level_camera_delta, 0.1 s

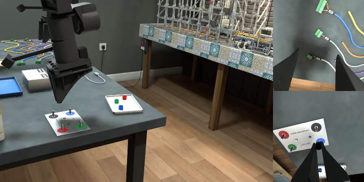R -184 272 647, 15 99 8, -48 0 88, 12. L -384 223 1159, -7 99 -8, -49 4 87, 75. Camera 325, 2 35 94, 100 -5 0

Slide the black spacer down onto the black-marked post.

R488506493500501500490
